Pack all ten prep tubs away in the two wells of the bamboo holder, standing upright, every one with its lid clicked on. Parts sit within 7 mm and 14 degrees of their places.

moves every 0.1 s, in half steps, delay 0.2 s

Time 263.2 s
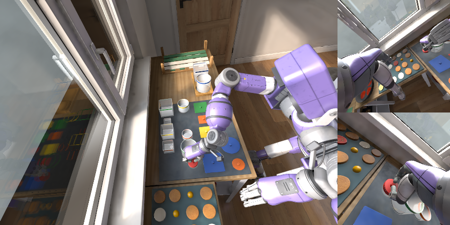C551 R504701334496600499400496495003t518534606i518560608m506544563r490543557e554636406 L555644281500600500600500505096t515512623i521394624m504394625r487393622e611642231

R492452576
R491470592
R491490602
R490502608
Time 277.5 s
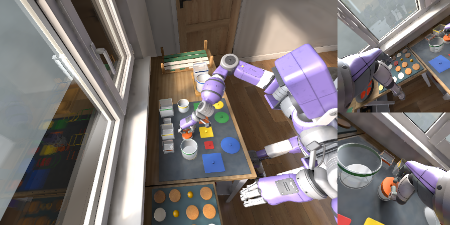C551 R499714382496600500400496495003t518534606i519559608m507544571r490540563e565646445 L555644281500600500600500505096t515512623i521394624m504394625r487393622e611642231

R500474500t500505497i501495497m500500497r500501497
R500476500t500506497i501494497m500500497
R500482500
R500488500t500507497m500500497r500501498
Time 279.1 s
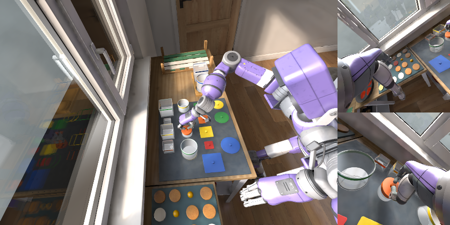C551 R499707385496600500400496495003t517534607i518559608m507545562r490543556e568643447 L555644281500600500600500505096t515512623i521394624m504394625r487393622e611642231

R497470583e543498543
R495468591
R494466595e547514543
R496468595e545524541
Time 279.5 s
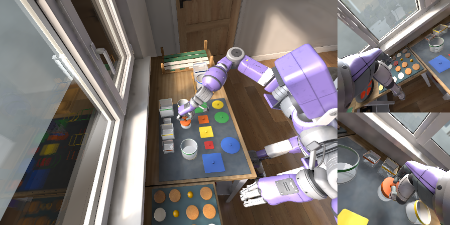C551 R498701402496600500400496495003t517534607i518559609m507545562r490543556e578643458 L555644281500600500600500505096t515512623i521394624m504394625r487393622e611642231

R497474593e542518534
R496478595e538510527
R496484587e534508523
R496492575e527508517
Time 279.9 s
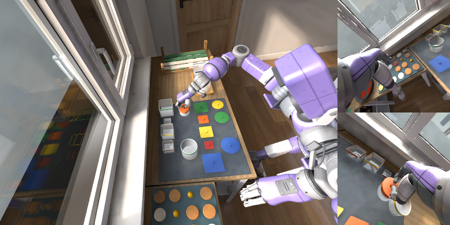C551 R498695422496600500400496495003t517534607i518559609m507545562r490543556e588647466 L555644281500600500600500505096t515512623i521394624m504394625r487393622e611642231

R496496562
R498500544
R499502528
R499502514
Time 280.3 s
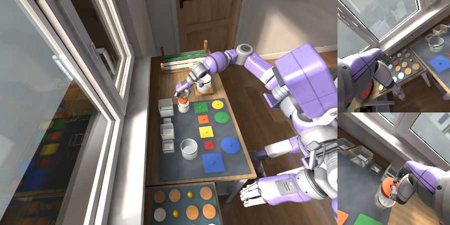C551 R497693437496600500400496495003t517534607i518559609m507545562r490543556e592648469 L555644281500600500600500505096t515512623i521394624m504394625r487393622e611642231

R499502506
R500502502
hold
hold
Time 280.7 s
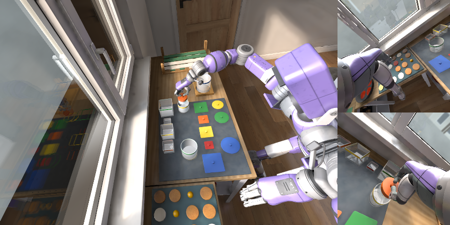C551 R497694440496600500400496495003t517534607i518559609m507545562r490543556e593649469 L555644281500600500600500505096t515512623i521394624m504394625r487393622e611642231

R500506500
R500510500
R500514498
R500512498
R500516500
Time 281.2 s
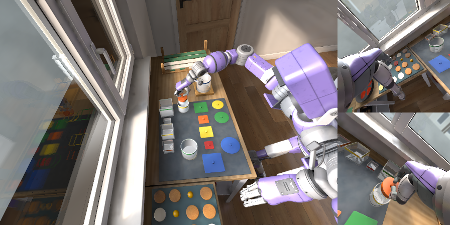C551 R497695440496600500400496495003t517534607i518559609m507545562r490543556e593649469 L555644281500600500600500505096t515512623i521394624m504394625r487393622e611642231

R500518500
R500524500
R500530500
R500538500
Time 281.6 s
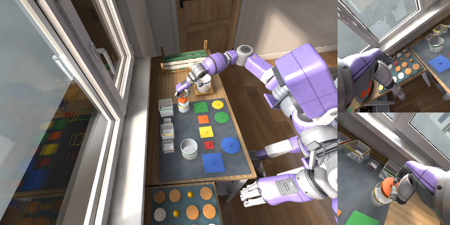C551 R497699439496600500400496495003t517534607i518559609m507545562r490543556e592651469 L555644281500600500600500505096t515512623i521394624m504394625r487393622e611642231

R500542500
R500542500
R500536498
R500526498
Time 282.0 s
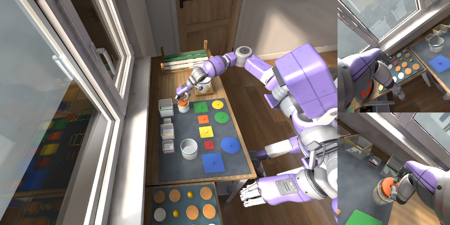C551 R497707440496600500400496495003t517534607i518559609m507545562r490543556e592653470 L555644281500600500600500505096t515512623i521394624m504394625r487393622e611642231

R500518498
R500510500
hold
hold
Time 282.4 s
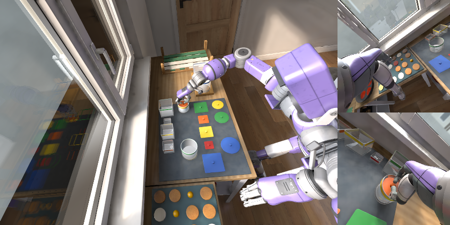C551 R497712439496600500400496495003t517534607i518559609m507545562r490543556e592654469 L555644281500600500600500505096t515512623i521394624m504394625r487393622e611642231

R500502502t501505498i501495497
Rt500502499i500498499
Rt500499500i500501500
R500500500t500498500i500502500
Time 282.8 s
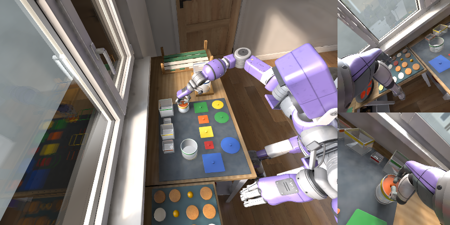C551 R497712439496600500400496495003t517534607i518559608m507545562r490543556e591654469 L555644281500600500600500505096t515512623i521394624m504394625r487393622e611642231

R504494501t500497500i500503500
R512488500t500496501i500503500
R530482502t500498500i499503500m500499502r500499502
R550480503500498500500m500499506r500499505
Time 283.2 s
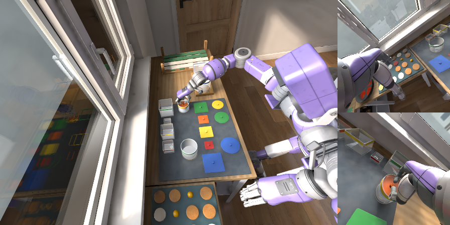C551 R498711439496600500400496495007t517531607i518562608m507545562r490543556e593654470 L555644281500600500600500505096t515512623i521394624m504394625r487393622e611642231

R577486504500496500500r500499505
R597494506500494500500m500500506r500499506
R613504507m499500506r500499505
R623514507498496498500i500500499r500499504
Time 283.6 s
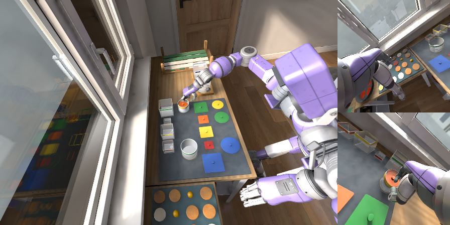C551 R513708440496600500400496492009t517530607i518564609m507544569r490541562e606657476 L555644281500600500600500505096t515512623i521394624m504394625r487393622e611642231

R627522506498494498500
R627524506500494498500m500500502e630546502
R615524505500494498500e618542490
R599524504e605538481
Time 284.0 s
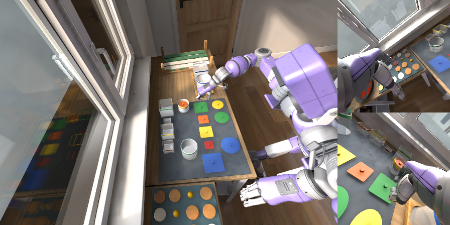C551 R539712442495600500401495489009t517530607i518564608m506543573r490540565e632666478 L555644281500600500600500505096t515512623i521394624m504394625r487393622e611642231

R577522504498496498500
R552520504
R530516502
R514510501
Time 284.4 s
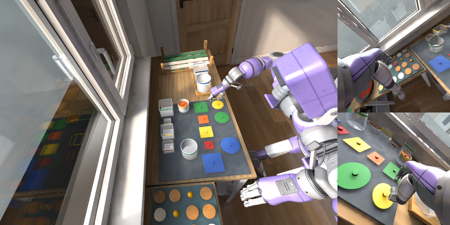C551 R554716442496600500401496487008t517530607i518564608m506543574r490540565e648671475 L555644281500600500600500505096t515512623i521394624m504394625r487393622e611642231

hold
hold
hold
R500510500t500499500i500501500
R500520500
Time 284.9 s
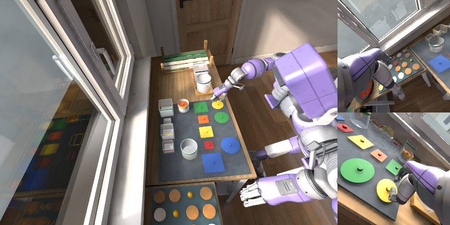C551 R557718442496600499401496486008t517530607i518564608m506543574r490540565e653672474 L555644281500600500600500505096t515512623i521394624m504394625r487393622e611642231

R500526500
R500528500e500504500
R500528500e500504500
R500524500e500504500
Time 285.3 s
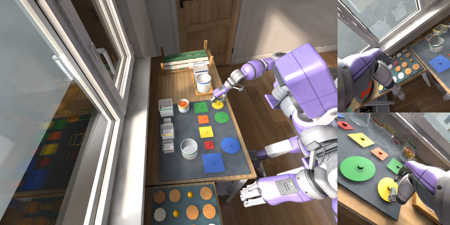C551 R557722442497600499401497486010t517529607i518565608m506543574r490540565e652672474 L555644281500600500600500505096t515512623i521394624m504394625r487393622e611642231

R500516500e498500500
R500512500e500502500
hold
hold
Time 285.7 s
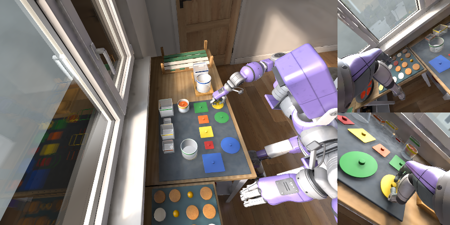C551 R557726442497600499401497486010t517529606i518565608m506543574r490540565e652672474 L555644281500600500600500505096t515512623i521394624m504394625r487393622e611642231

Rt501499501
hold
Rt501502500i500497500
Rt500505500i500495500
hold
Ri500495500
Rt500497501i500495501
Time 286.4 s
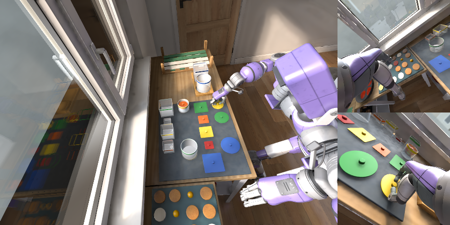C551 R557726442497600499401497486007t517531606i518563608m506543574r490540565e652672474 L555644281500600500600500505096t515512623i521394624m504394625r487393622e611642231

Rt500498500i500499500
Rt501502499i501498498m500500498r500500499
Rt501506497i501497497m500500497r500500497
Rt501505498m500500497
Rt501505498i501494498m500500497r500500497
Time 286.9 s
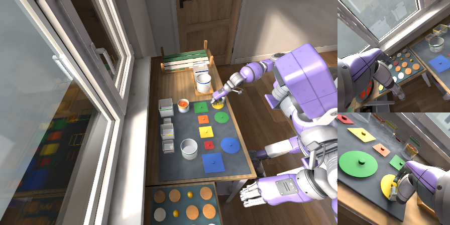C551 R557726442497600499401496486004t517532605i519560607m506544573r490541565e652672474 L555644281500600500600500505096t515512623i521394624m504394625r487393622e611642231

R498498500t501504499m500500497r500500497
R492492499m500500497
R484484499t500505498m500500497r500500497
R466470498500504500500
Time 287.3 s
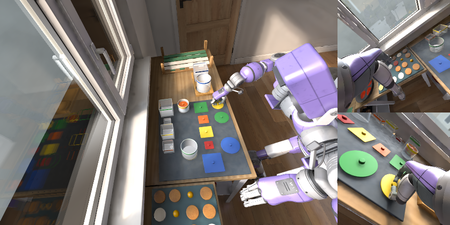C551 R557726442497600499401497486003t518533606i519559608m506544569r490541561e652672474 L555644281500600500600500505096t515512623i521394624m504394625r487393622e611642231

R443460497500508500500m500500497r500501497
R419454497500510500500
R401450496500512500500m500500497
R389450493500514500500m500501498r500501499
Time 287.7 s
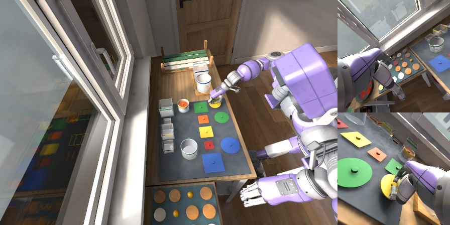C551 R550721442497600499401497489003t518533606i519559608m506544566r490541558e644670476 L555644281500600500600500505096t515512623i521394624m504394625r487393622e611642231

R383450494502514500500
R381454494502514502500
R385458495500516502500
R389466493500514502500e398456470 Le500502500
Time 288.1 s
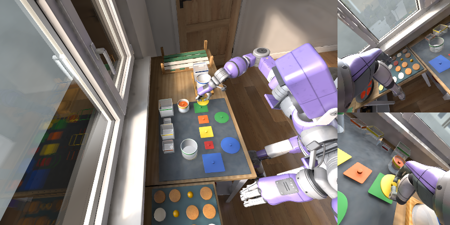C551 R525709441497600500400497500004t517533606i519560608m506545563r490542556e614660477 L555644281500600500600500505096t515512623i521394624m504394625r487393622e611642231

R399476495502512500500
R421486497502510502500
R447498498500508502500
R469502500
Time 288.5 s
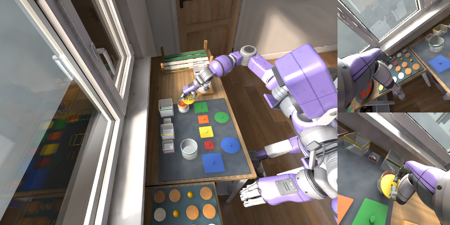C551 R503703440497600500400497509004t517533606i519560608m506545563r490542556e595652471 L555644280500600500600500505096t515512623i521394624m504394625r487393622e611642231

R487502502
R498504502502500500500
R500502502
hold
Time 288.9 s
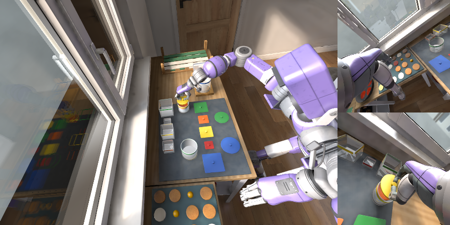C551 R497703440496600500401497512004t517533606i519560608m506545563r490542556e591651469 L555644281500600500600500505096t515512623i521394624m504394625r487393622e611642231

hold
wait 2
R502508500498500502500
R502516500
R502522502
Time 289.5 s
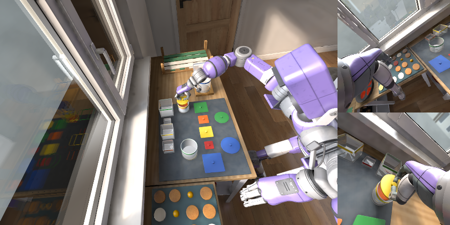C551 R497703440496600500401496512004t517533606i519560608m506545563r490542556e591652469 L555644281500600500600500505096t515512623i521394624m504394625r487393622e611642231

R502522500498500502500
R502520500
R502516500
R500512500
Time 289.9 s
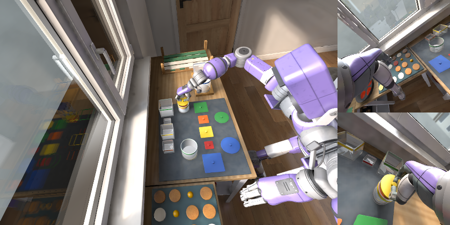C551 R497707440496600499401496512004t517533606i519560608m506545563r490542556e592653469 L555644281500600500600500505096t515512623i521394624m504394625r487393622e611642231

R500510500
R500508500
R500508500
R500512500
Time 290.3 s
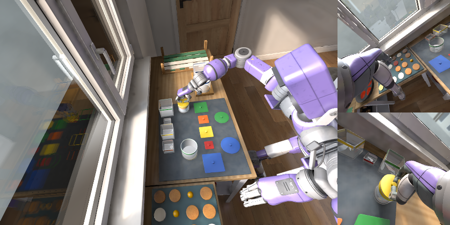C551 R497710440495600499401495512004t517533606i519560608m506545563r490542556e592654470 L555644281500600500600500505096t515512623i521394624m504394625r487393622e611642231

R500520500
R500528500
R500534500
R500536502
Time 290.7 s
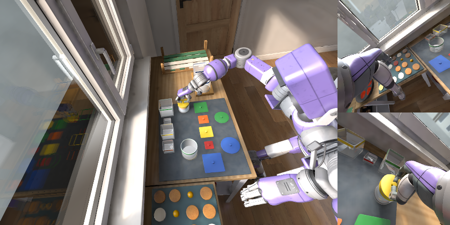C551 R497711440494600499401495512004t517534605i519560607m506545563r490542556e592654470 L555644280500600500600500505096t515512623i521394624m504394625r487393622e611642231

R500538502
hold
R500538502
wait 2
R500526502t501505499i501491497m500501499r500501499
R500514502t501506499
R498506502
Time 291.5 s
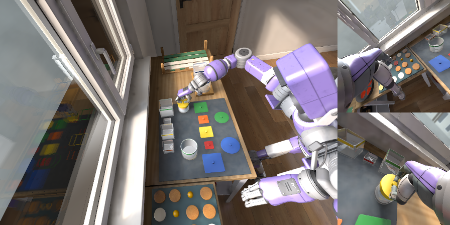C551 R497711440494600498401494512004t517534604i519561607m506545563r490542556e592655470 L556644280500600500600500505096t515512623i521394624m504394625r487393622e611642231

R500498502
R500496502
R500494500
R500486500e497488495
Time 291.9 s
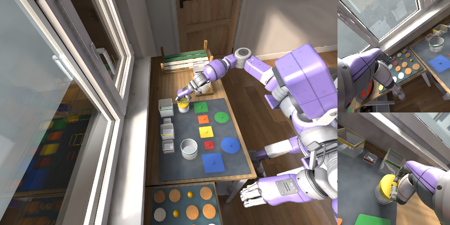C551 R497711440495600499401496512004t517534605i518560608m506546562r490543555e592655470 L555644280500600500600500505096t515512623i521394624m504394625r487393622e611642231

R500478500
R500474500
R500476500
R500480500
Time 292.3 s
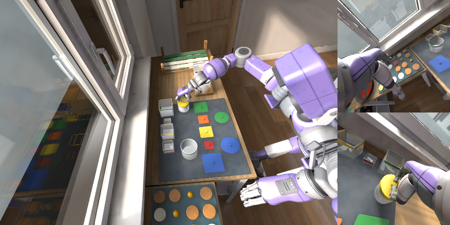C551 R497708440495600499401495512004t517533606i518559608m506546562r490543555e592653470 L555644281500600500600500505096t515512623i521394624m504394625r487393622e611642231

R500486500
Rt501507496
hold
hold
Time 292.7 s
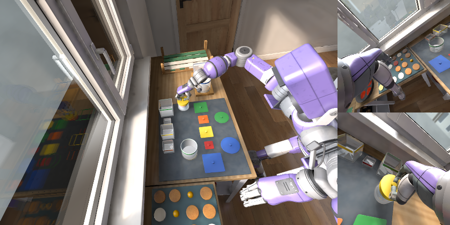C551 R497704440495600499401495512004t517533606i518559608m506546562r490543555e592652470 L555644281500600500600500505096t515512623i521394624m504394625r487393622e611642231

hold
R498498498
R499498494
R501494486
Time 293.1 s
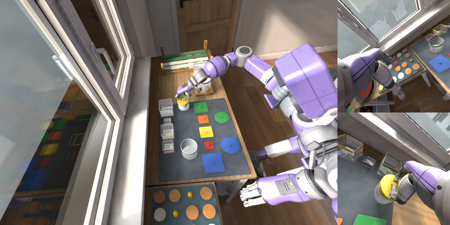C551 R497704440495600499401495512004t518534606i518560608m506546562r490543555e592652470 L555644281500600500600500505096t515512623i521394624m504394625r487393622e611642231

R502492476
R501486462500502500500
R502484447
R503480431500502500500
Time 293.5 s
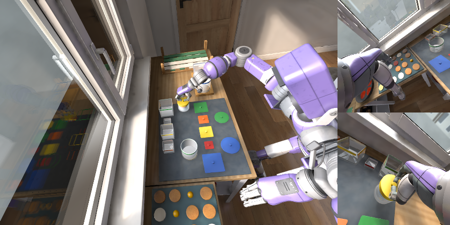C551 R497703436495600499401495512004t518534606i518560608m506546562r490543555e591651469 L555644281500600500600500505096t515512623i521394624m504394625r487393622e611642231

R505476420
R504472413500502500500e461470468
R506470405
R506470405500504500500
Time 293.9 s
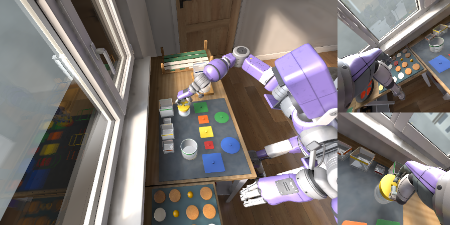C551 R498698419495600499401495514004t518534606i518560608m506546562r490543555e584647464 L555644281500600500600500505096t515512623i521394624m504394625r487393622e611642231

R506472405
R504472405500502500500
R504470405500502500500
R504472405500504500500e457468437
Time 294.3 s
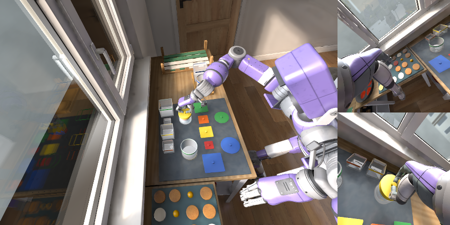C551 R499692399495600499401495516004t518534606i518560608m506546562r490543555e574641454 L555644281500600500600500505096t515512623i521394624m504394625r487393622e611642231

R506474405e460466431
R506476403500502500500
R504478403498502500500
R503484409500502500500
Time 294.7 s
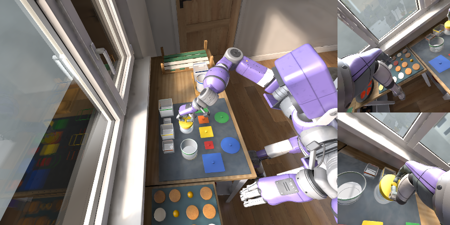C551 R500686379495600499402495518004t518534606i518560608m506546562r490543555e566635440 L555644281500600500600500505096t515512623i521394624m504394625r487393622e611642231

R503490417500502500500
R505496432500502500500
R504500446
R501502462
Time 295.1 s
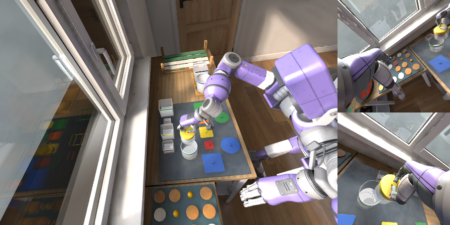C551 R501684363495600499402495520004t518534606i518560608m506546562r490543555e560633429 L555644281500600500600500505096t515512623i521394624m504394625r487393622e611642231

R501502476
R500502488498502500500
hold
R500500500
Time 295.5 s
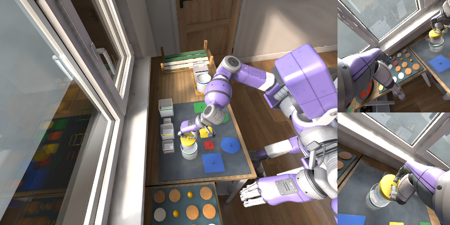C551 R501685355495600499402496520004t518534606i518560608m506546562r490543555e558633421 L555644281500600500600500505096t515512623i521394624m504394625r487393622e611642231

R500500500
hold
hold
Rt500507496
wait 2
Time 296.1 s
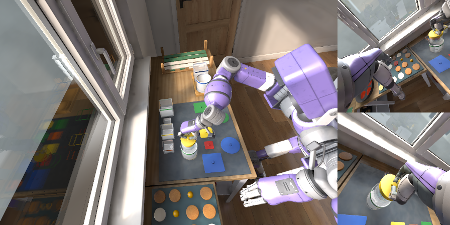C551 R501685355496600499402496521004t518534606i518560608m506546562r490543555e558633420 L555644281500600500600500505096t515512623i521394624m504394625r487393622e611642231

R500504500
R500510500
R500512502
R500512502
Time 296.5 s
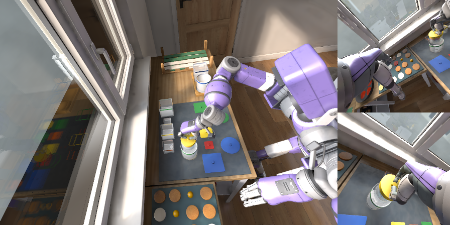C551 R501686355496600499402496521004t517534606i518560608m506546562r490543555e557633420 L555644281500600500600500505096t515512623i521394624m504394625r487393622e611642231

R502514500
R502518500
R500524500
R500530500e498504500
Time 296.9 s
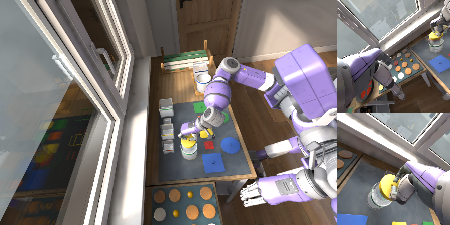C551 R501689355495600499402496521004t517534606i518560608m506546562r490543555e557634421 L555644281500600500600500505096t515512623i521394624m504394625r487393622e611642231

R500536500e496510499
R502542500e494516499
R500550500
R500548500
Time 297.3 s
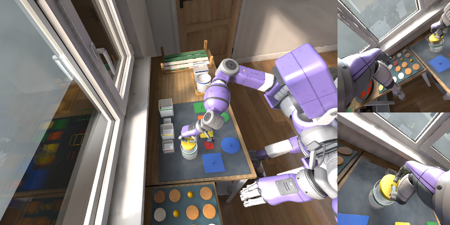C551 R501696355496600499402496521004t517534606i518560608m506546562r490543555e556636420 L555644281500600500600500505096t515512623i521394624m504394625r487393622e611642231

R500546500
R500538500
R500528500
R500516500
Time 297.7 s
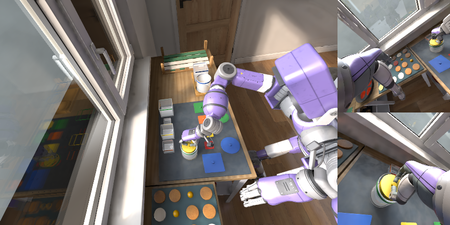C551 R501706355496600499402496521004t517534606i518560608m506546562r490543555e555641420 L555644281500600500600500505096t515512623i521394624m504394625r487393622e611642231

R502508500
hold
hold
R500500500
